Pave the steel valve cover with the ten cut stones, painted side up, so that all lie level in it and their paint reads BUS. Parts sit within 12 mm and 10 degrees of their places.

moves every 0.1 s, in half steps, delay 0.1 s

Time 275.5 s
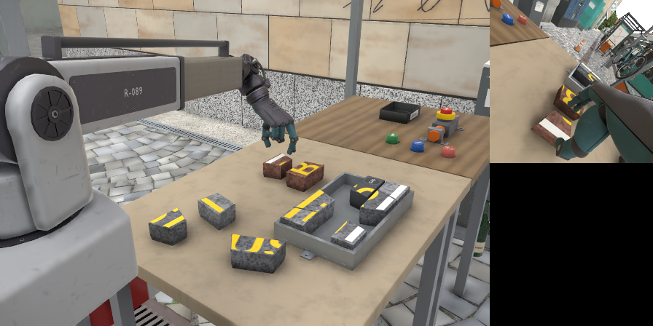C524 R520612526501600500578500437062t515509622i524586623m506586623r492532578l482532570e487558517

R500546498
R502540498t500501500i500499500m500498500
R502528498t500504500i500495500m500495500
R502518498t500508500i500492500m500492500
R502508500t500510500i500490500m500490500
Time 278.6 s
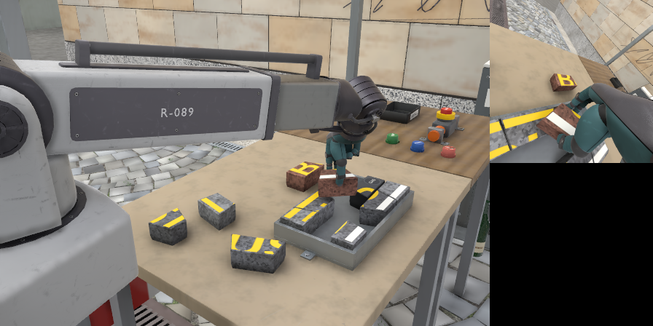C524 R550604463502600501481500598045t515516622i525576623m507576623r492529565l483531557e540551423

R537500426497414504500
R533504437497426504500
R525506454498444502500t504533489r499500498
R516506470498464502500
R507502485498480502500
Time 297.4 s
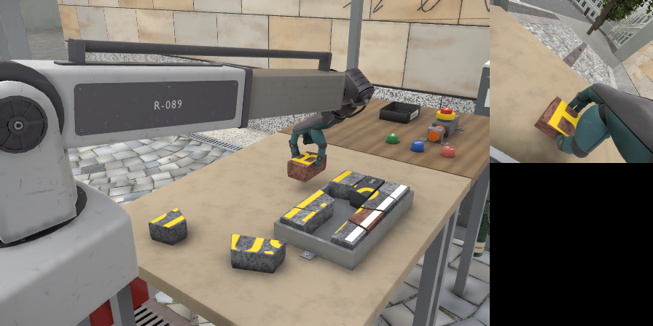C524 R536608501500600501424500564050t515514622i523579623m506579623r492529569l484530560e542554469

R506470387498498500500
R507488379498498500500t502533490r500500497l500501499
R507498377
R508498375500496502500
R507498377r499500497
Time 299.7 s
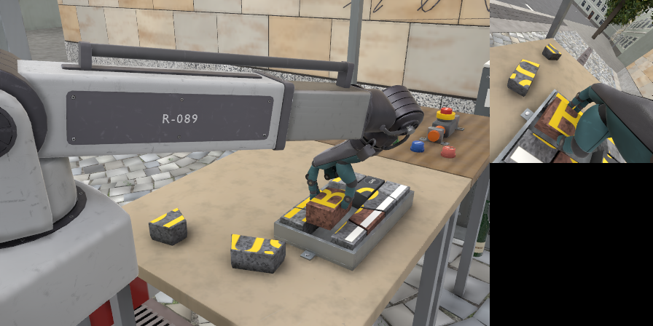C524 R539606442500600501421500561049t514514622i524579623m506579623r492529564l483531556e541552417

R500506498
R502506500
R502508500
R500508500
R500508500
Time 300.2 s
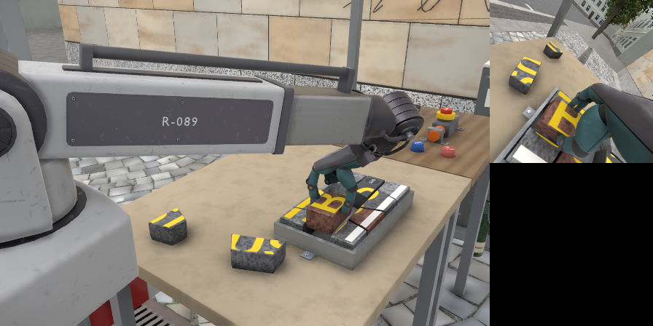C524 R539609442500600501421500561049t514514622i524579623m506579623r492529564l483531556e541555417

R500508502
R500508502
R500508502
R500508500
R500508500
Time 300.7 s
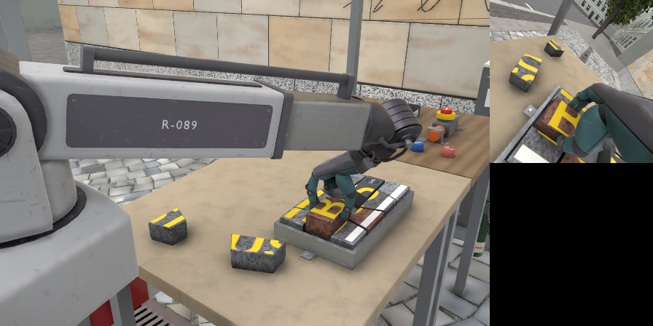C524 R539613442500600501421500561049t514514622i524579623m506579623r492529564l483531556e541558417

R500506500
R498506500
R498508498t503533490m500481495
R498508498
R500506500
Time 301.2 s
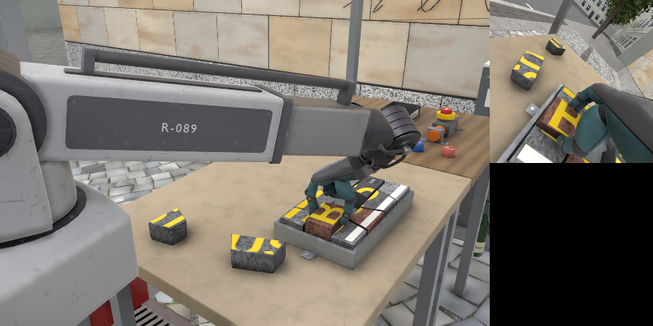C524 R539615441500600501421500561050t514514622i524579623m507579623r492529564l483531556e541560417

R500496500
hold
hold
Rt504533489
hold
hold
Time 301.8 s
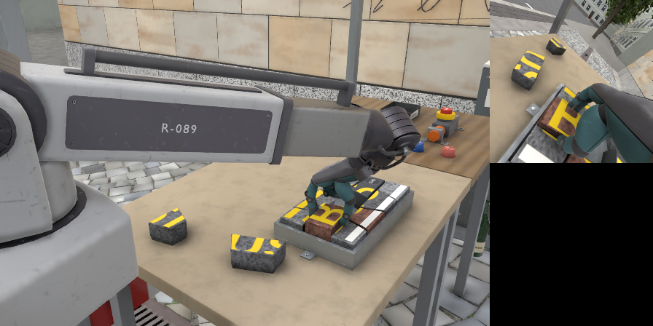C524 R539615441500600501421500561050t514514622i524579623m507579623r492529564l483531556e541560416

R500496502t504531492i498482498m499483496l500500501
R500498502t501514497i499492499m500492498r500500499
Rt499500500i500501500m500501500r500500501l501500500
R502494500t499500500i500499500m500500499r500500501l501500500
R502486500i500499500m500499500r500500499
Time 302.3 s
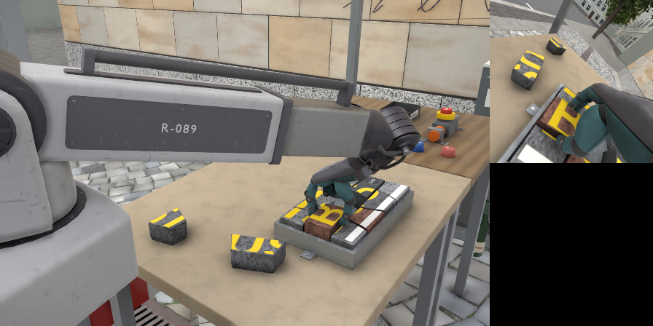C524 R539615441500600500421500561053t515513623i524580623m507580623r492529564l483531556e541560417

R500480502t500498500i500502500m500502500r500500503l500500502
R493476503t500496500i500505500m500505500r499501507l500500508
R483474505500502500500t501494500i500508500m500508500r499501506l500500506
R464482509t501494500i499508500m500508500l499501509
R440496515500504502500r500501503
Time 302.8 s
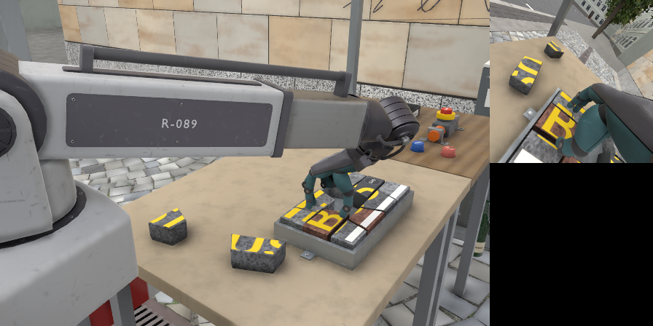C524 R536609442501600501422500562062t515509623i524586623m507586623r492530571l483531562e537555417

R415502520500506502500r500501503
R397500525500506500500r500501503
R402498524500504500500r500501503l501501502
R417500521500504500500l501501502
R442500513r500500502l500501502
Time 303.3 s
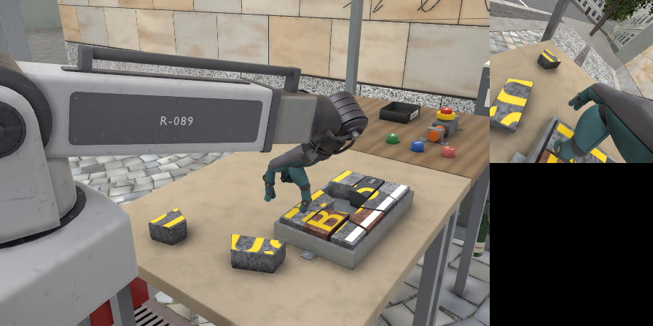C524 R513609447501600500424501565069t515506622i523589623m507589623r492531576l482532568e514554419

R466500510502502502500l500501502
R487500506
hold
hold
hold
R500500500
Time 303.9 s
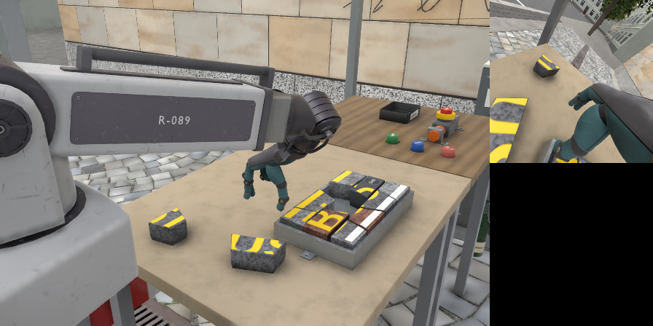C524 R507609449500600501425500566069t515506622i523589623m507589623r492531578l482533570e510554419

B499502500
B495509500
B490519500
B485528499
B480535499
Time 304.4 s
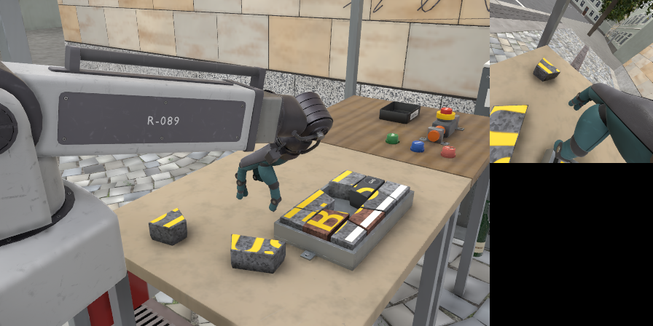C524 R498609449500600501425500566069t515506622i523589623m507589623r492531578l482533570e502554420

B476542499
B474546499
B475546499
B476545500
B477542500
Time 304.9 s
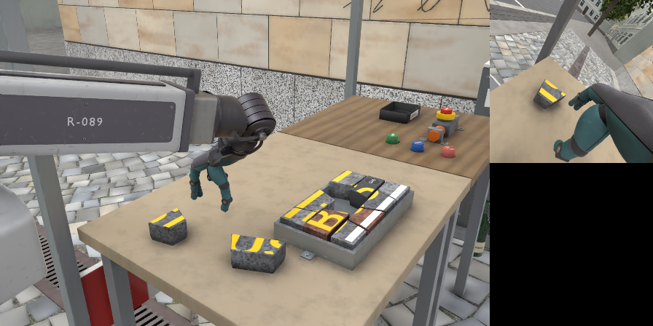C524 R472609450500600501425499566069t515506622i523589623m507589623r492531578l482533570e475554420

B480537499
B484529499
B489520500
R506502501 B494511500
hold
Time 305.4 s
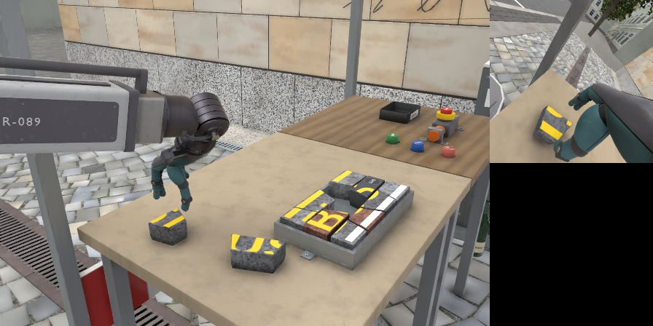C524 R456609450500600501425500567069t515506622i523589623m507589623r492531578l482533570e460554421

hold
hold
hold
hold
hold
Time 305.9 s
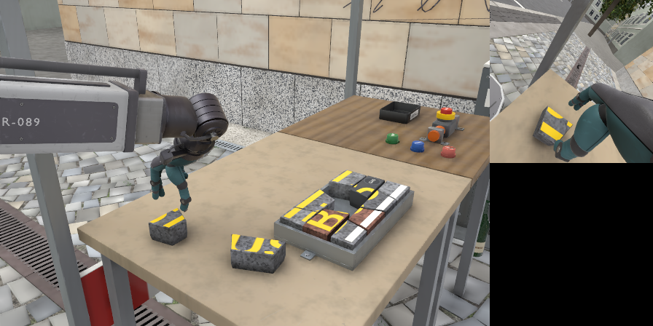C524 R456609450500600501425500567069t515506622i523589623m507589623r492531578l482533570e460554421

R502504500
R500522498
R499540496500498500500
R500548498
R500546498t500502499m499498500
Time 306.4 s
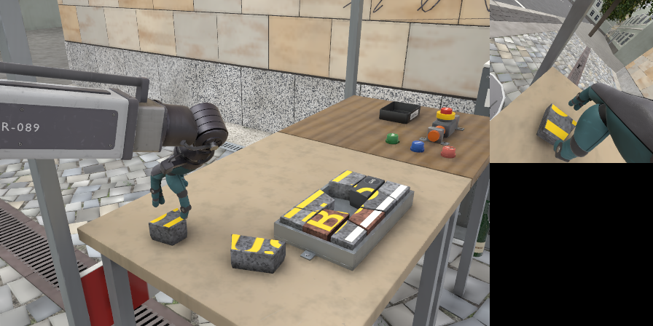C524 R456616450500600501425499566069t515506622i523589623m507589623r492531578l482533570e460560420

R500534500t500505499i500496500m499495500
R502520500t500508500i500493500m500492500
R502508500t500510500i500491500m500490500
Rt500508500i500490500m500489500
Rt500496500i500493500m500500499
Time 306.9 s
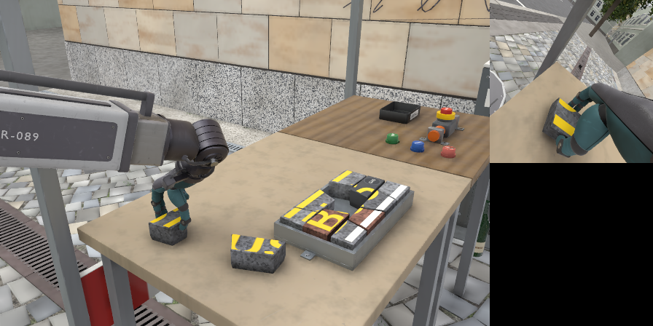C524 R456621449500600501425499566053t515513622i524581623m506581623r492531578l482533570e460564420

Rt500507499i500495500m500494499r500500498l501499499
R502502502t501522495i499491499m500489497r500499496l501499497
Rt503533492i499486499m500484496r500499496l502499496
Ri499485499r500499496l502499496
Rt503534490i498481497m499481495r500499496l502499496
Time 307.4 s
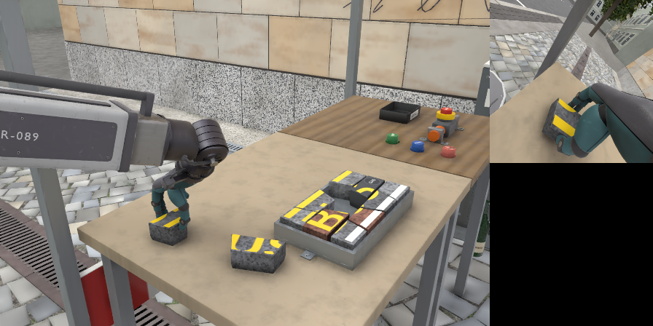C524 R456621449500600501425500566051t516514622i524580623m507580623r492530574l483531566e460564420

R502490500i498481497r500499496l501499496
R506472501500504500500r500499496l501499496
R517450505500516500500t502533490r500499496l501500496
R535428511500532500500r500499496
R558428517500554502500r500499496l500500498
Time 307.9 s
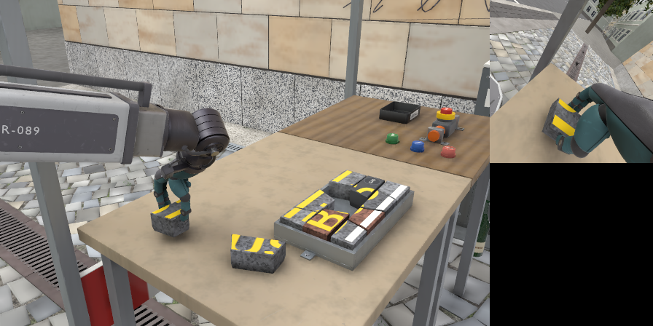C524 R460612450500600501433500574051t516514622i523579623m506579623r492529569l484530560e461556419

R581446524500576502500r500499496l500500498
R594470528500590500500
R602486530500598498500
R604496532500600498500r500501498l500501500
R606500533500600498500
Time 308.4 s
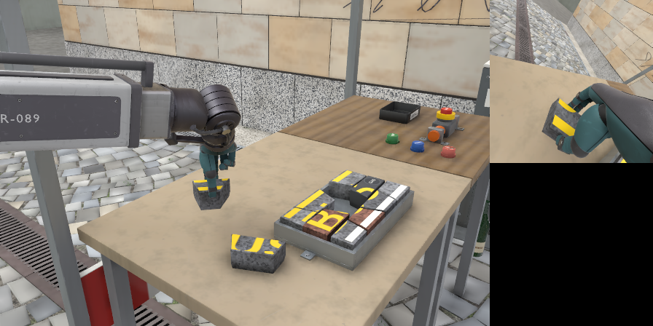C524 R484604457499600500508500600051t515514622i523579623m506579623r492528566l483530557e465550417

R604500532500600498500
R606498533500600498500r499500497
R606496533500600498500
R605498535500600498500
R603498534501600496500
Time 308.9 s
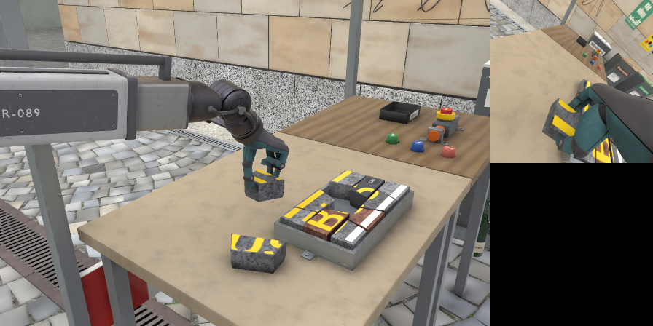C524 R511604465498600501583502555051t515514622i523579623m506579623r492528564l483531557e471550432

R605498535499600496500
R606498533498600498500
R605498535498600498500
R600498532498594498500
R590502528498586500500
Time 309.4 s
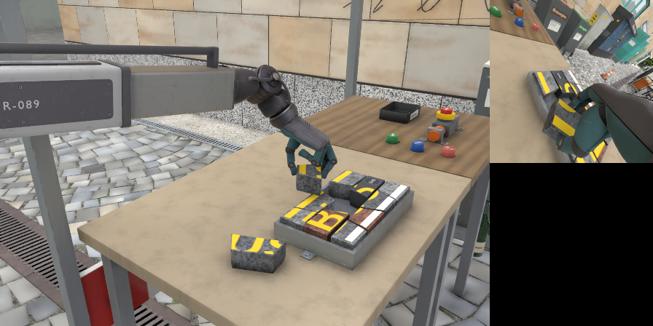C524 R539604474499600502595501469051t515514622i523579623m506579623r492528564l483531556e492551462

R569506522498566500500
R544506515496542499500
R523502507498524500500
R510500502
hold
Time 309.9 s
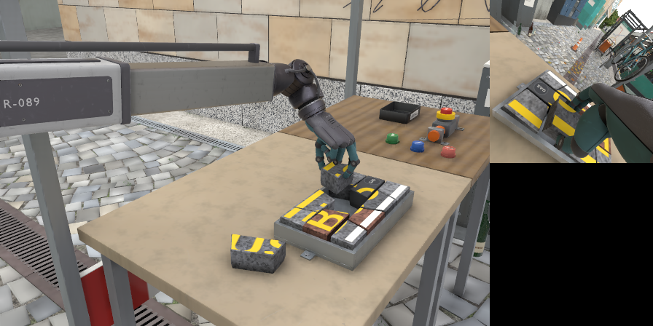C524 R550606477500600501577501437051t515514622i523579623m506579623r492528564l483531556e507553475

hold
hold
R500500500
R498504498
R499506496
R498508498500502500500
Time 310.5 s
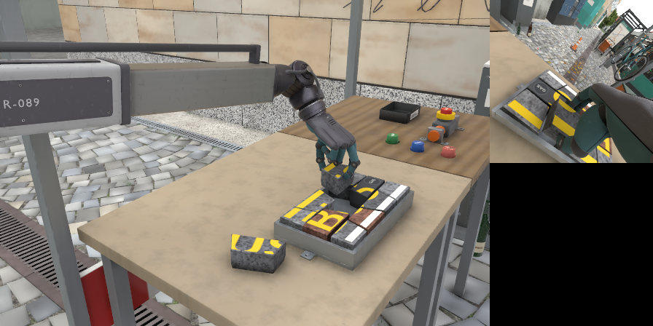C524 R549607477500600501578501437051t515514622i523579623m506579623r492528564l483531556e507554475

R500508500
R500508500
R500508500
R500508500
R500508500
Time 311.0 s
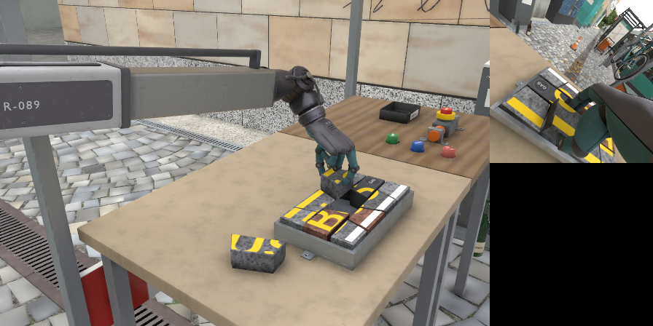C524 R549610476500600501577501436051t515514622i523579623m506579623r492528564l483531556e507557475

R500508500
R500508500
R500508500
R500510500
R498510502
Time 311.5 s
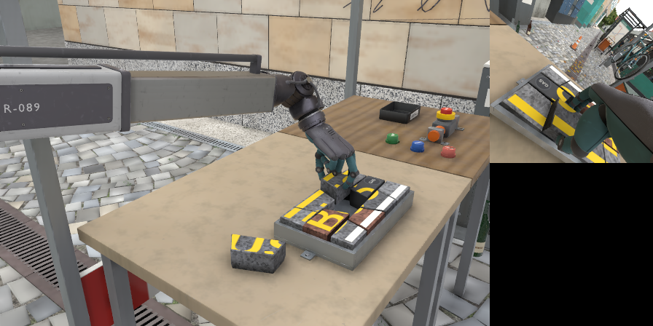C524 R549613476500600501577501436051t515514622i523579623m506579623r492528564l483531556e507559475

R498508502
R500506502
R500508500t501533490i499482498m500482496
R500508500
R498508500
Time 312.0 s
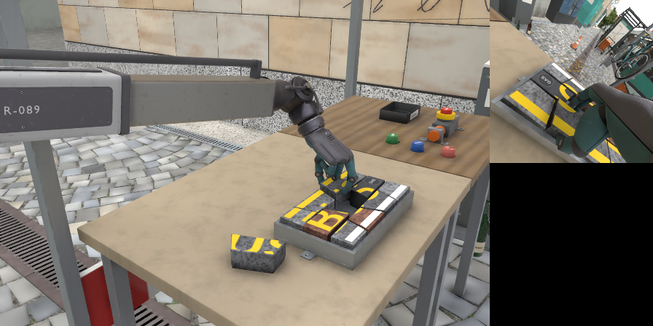C524 R549616477500600501577501436051t515514622i524579623m506580623r492528564l483531556e507562475

R498508502
R500510502
R500508502
hold
hold
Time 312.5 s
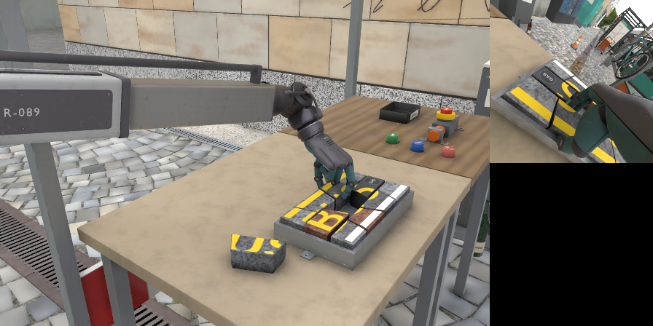C524 R549619477500600501577501436051t514514622i524580623m507580623r492528564l483531556e507564475

R500502500t501520496i499489499m500488498r500500499
Rt500504500i500498500m500498500r500500499l501500500
R500500502t500499500i500501500m500501500r500500499l500500499
R500496502r499500500l500500501
R500484500r499500500l500500501
R498468498t500500499i500499500m500500499r500500501
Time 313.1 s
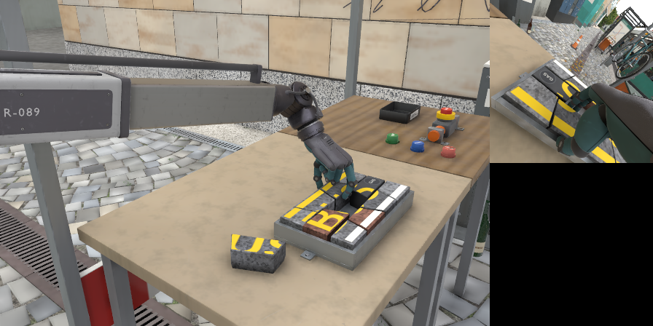C524 R549617477500600501577501436055t514512622i524582623m507582624r491528564l482531556e506563475

R492458490500504500500t500497500i500503500m500503500r501500500
R481458480500512500500t500494500i500506500m500505500r500500503l500501504
R463474458498526500500t501496500i500504500r500501506l500500506
R443492436498540500500t501499500m500501500l500500509
R424500418500552500500l500500505
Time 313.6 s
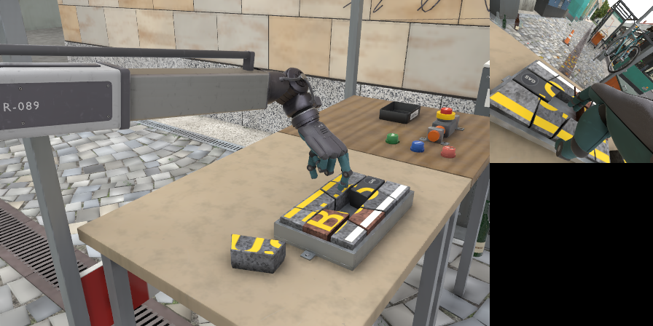C524 R541610468500600501565500424063t515508622i524586623m507586623r492529570l482531562e501556471

R413500404500560502500r499502505l500500506
R408500399500564502500r499502505
R408502399500564502500r500501503l500501504
R408502399497564504500r500501503
R410502399497564504500l500501502
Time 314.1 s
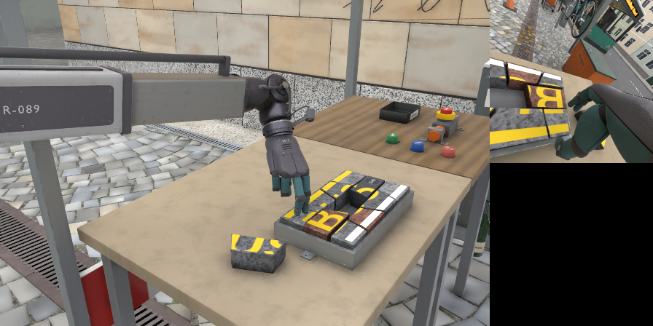C524 R517610442501600501514501401062t515509622i524586623m507586623r492531577l482532569e490556454

R416502408498558502500l500501502
R429504423500550502500
R450506443499536504500
R468506465499522504500
R487504485498512502500
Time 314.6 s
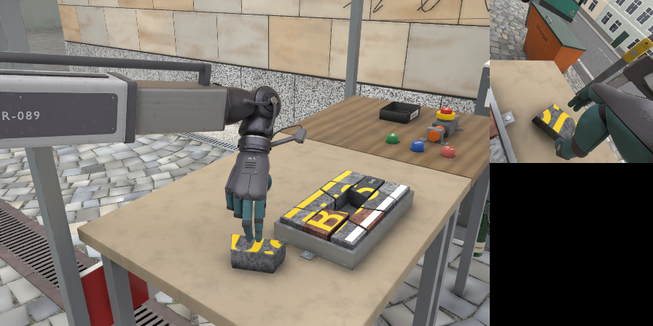C524 R501611424500600501476501403062t515509622i524586623m507586623r491532578l481532570e484556438

R497502495
hold
hold
R500518500
R500536500
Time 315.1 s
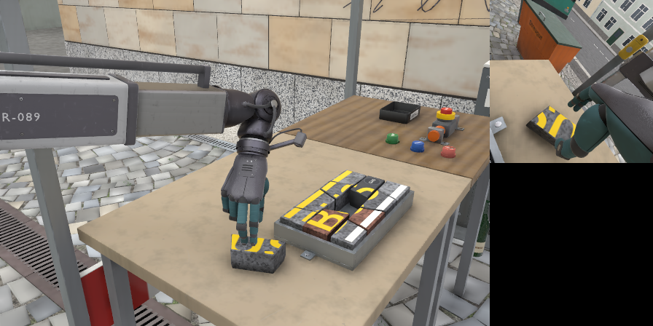C524 R500612423500600500474500404062t515509622i524586623m507586623r491532578l481532570e484558437

R500542500
R502540500t500502500i500499500m499498500
R500530500t500506500i500495500m499495500
R502518502t500509500i500492500m500491500
Rt500511500i500490500m500490500
